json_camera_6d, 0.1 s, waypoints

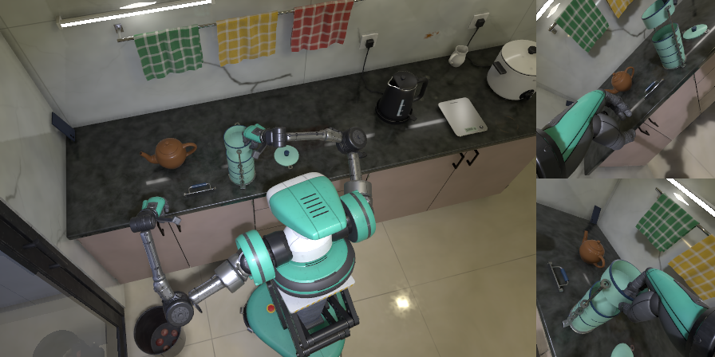R -77 -132 1714, -15 38 91, -73 -66 15, 0, tips 14 39 124, 23 49 125, 5 52 125, -10 43 56, -22 42 51. L -385 134 1576, 0 44 90, 2 90 -44, 25, tips 15 -27 124, 24 -67 126, 6 -66 125, -10 -40 66, -22 -39 60. Base. Camera 2518, -1 -52 -85
{"right": {"position": [-0.077, -0.132, 1.714], "rotation": [-0.663, 0.644, -0.382, -0.733, -0.663, 0.155], "gripper": 0.000, "thumb": [0.014, 0.039, 0.124], "index": [0.023, 0.049, 0.125], "middle": [0.005, 0.052, 0.125], "ring": [-0.010, 0.043, 0.056], "little": [-0.022, 0.042, 0.051]}, "left": {"position": [-0.385, 0.134, 1.576], "rotation": [1.000, -0.018, 0.007, 0.019, 0.898, -0.439], "gripper": 0.025, "thumb": [0.015, -0.027, 0.124], "index": [0.024, -0.067, 0.126], "middle": [0.006, -0.066, 0.125], "ring": [-0.010, -0.040, 0.066], "little": [-0.022, -0.039, 0.060]}, "base": [0.000, 0.000, 0.000]}

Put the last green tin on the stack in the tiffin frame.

{"right": {"position": [-0.076, -0.131, 1.716], "rotation": [-0.657, 0.648, -0.385, -0.737, -0.660, 0.147], "gripper": 0.000, "thumb": [0.021, 0.072, 0.107], "index": [0.018, 0.031, 0.116], "middle": [0.005, 0.038, 0.117], "ring": [-0.010, 0.043, 0.056], "little": [-0.021, 0.041, 0.052]}, "left": {"position": [-0.385, 0.134, 1.576], "rotation": [1.000, -0.009, 0.001, 0.008, 0.901, -0.434], "gripper": 0.024, "thumb": [0.015, -0.027, 0.124], "index": [0.024, -0.067, 0.126], "middle": [0.006, -0.066, 0.125], "ring": [-0.010, -0.040, 0.066], "little": [-0.021, -0.039, 0.060]}, "base": [0.000, 0.000, 0.001]}
